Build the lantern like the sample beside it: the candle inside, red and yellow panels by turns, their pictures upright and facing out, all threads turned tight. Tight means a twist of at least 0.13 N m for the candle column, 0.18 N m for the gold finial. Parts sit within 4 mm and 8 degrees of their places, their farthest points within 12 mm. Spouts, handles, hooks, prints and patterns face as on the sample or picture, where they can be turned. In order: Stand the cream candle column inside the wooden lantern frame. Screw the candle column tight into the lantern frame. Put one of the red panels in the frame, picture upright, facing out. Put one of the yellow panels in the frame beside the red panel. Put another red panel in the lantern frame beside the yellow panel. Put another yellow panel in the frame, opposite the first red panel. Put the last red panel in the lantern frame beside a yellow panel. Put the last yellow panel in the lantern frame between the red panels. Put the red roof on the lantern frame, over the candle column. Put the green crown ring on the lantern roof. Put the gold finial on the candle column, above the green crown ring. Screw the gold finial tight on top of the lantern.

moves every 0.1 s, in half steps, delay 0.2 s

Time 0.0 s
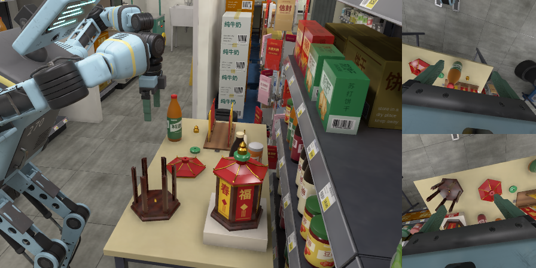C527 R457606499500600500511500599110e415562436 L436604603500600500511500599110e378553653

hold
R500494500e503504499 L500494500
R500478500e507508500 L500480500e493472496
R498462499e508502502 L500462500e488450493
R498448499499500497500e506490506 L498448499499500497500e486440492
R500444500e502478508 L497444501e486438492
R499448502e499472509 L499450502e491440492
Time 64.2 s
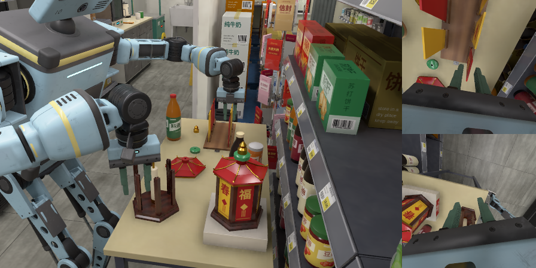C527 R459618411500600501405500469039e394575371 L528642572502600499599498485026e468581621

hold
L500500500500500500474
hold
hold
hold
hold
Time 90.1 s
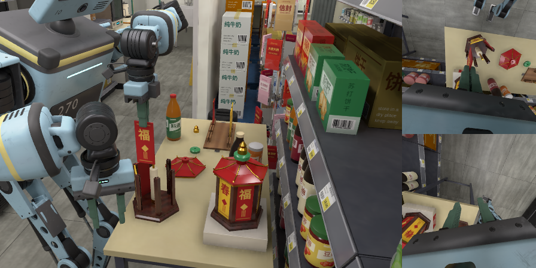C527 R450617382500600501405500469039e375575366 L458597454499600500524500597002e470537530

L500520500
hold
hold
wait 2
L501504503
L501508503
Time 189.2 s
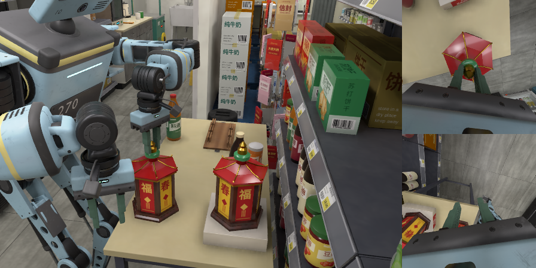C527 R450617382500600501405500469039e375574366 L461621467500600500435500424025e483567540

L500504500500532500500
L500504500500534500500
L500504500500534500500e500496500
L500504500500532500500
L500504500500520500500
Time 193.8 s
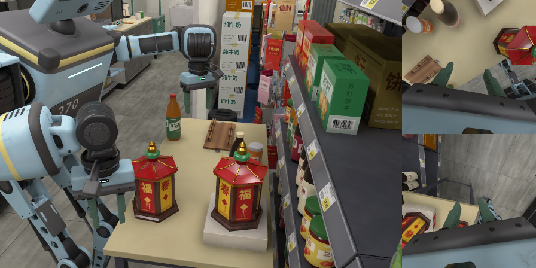C527 R450617382500600501405500469039e375574366 L494606509500600500415500448070e486563585

hold
hold
hold
hold
hold
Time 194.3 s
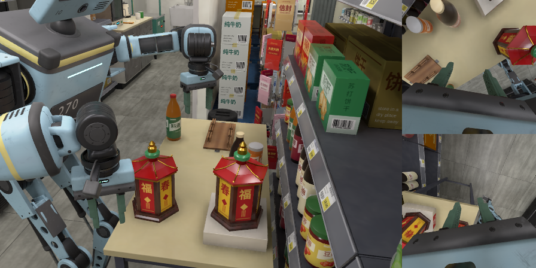C527 R450617382500600501405500469039e375574366 L494606509500600500415500448070e486563585

done
